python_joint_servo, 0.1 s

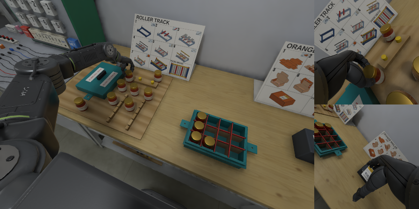R joints 46 122 -55 128 109 -37 -6, 356 -422 243, 0 0 -100, 97 25 0, 81, tips 13 -10 103, 18 89 104, 3 90 105, -11 90 102, -24 88 86. L joints 74 53 -89 54 103 -39 -23, 643 427 73, 0 0 -100, -97 26 0, 34, tips 13 -14 104, 20 -61 105, 6 -60 105, -8 -34 53, -18 -33 48. Torso joints 724. Base. Head 23 52. Camera 122 29 587, 56 24 -79, 39 -92 0
right.servo_j([0.802, 2.121, -0.954, 2.226, 1.897, -0.645, -0.108])
right.gripper.move(0.081)
right.move_thumb(0.013, -0.010, 0.103)
right.move_index(0.018, 0.089, 0.104)
right.move_middle(0.003, 0.090, 0.105)
right.move_ring(-0.011, 0.090, 0.102)
right.move_little(-0.024, 0.088, 0.086)
left.servo_j([1.294, 0.928, -1.560, 0.936, 1.805, -0.684, -0.395])
left.gripper.move(0.034)
left.move_thumb(0.013, -0.014, 0.104)
left.move_index(0.020, -0.061, 0.105)
left.move_middle(0.006, -0.060, 0.105)
left.move_ring(-0.008, -0.034, 0.053)
left.move_little(-0.018, -0.033, 0.048)
torso.move(0.724)
base.move(0.000, 0.000, 0.000)
head.move(0.399, 0.909)

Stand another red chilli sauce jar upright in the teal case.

right.servo_j([0.803, 2.123, -0.956, 2.227, 1.898, -0.645, -0.110])
left.servo_j([1.332, 0.951, -1.565, 0.977, 1.779, -0.712, -0.357])
left.gripper.move(0.019)
left.move_thumb(0.014, -0.036, 0.099)
left.move_index(0.019, -0.050, 0.102)
left.move_middle(0.005, -0.049, 0.101)
left.move_ring(-0.008, -0.034, 0.051)
left.move_little(-0.017, -0.034, 0.046)
